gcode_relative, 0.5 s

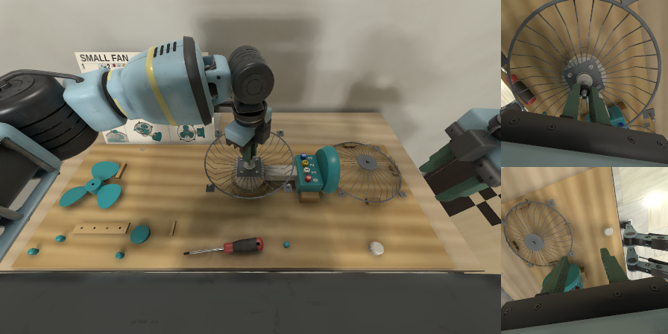R 374 -349 228, 1 1 -100, -100 7 -1, 52. L 500 3 151, 0 0 -100, 81 -58 0, 16. Base. Head 0 55. Camera 201 0 516, 58 0 -82, 0 -100 0

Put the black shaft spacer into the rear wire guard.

T2 G91 G1 X-0.1 Y0.1 Z-12.0 A0.0 B0.0 C0.0 S0.1
